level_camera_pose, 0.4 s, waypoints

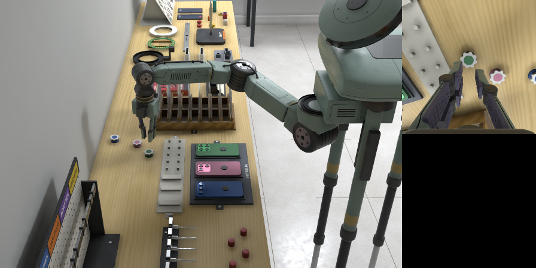R -203 1029 1543, 0 100 0, -94 0 34, 20. Base. Camera 1120, 0 55 83, 100 1 0
R449757636500600500406500534020 B500500500

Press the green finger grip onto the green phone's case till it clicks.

R449774635500600500406500534050
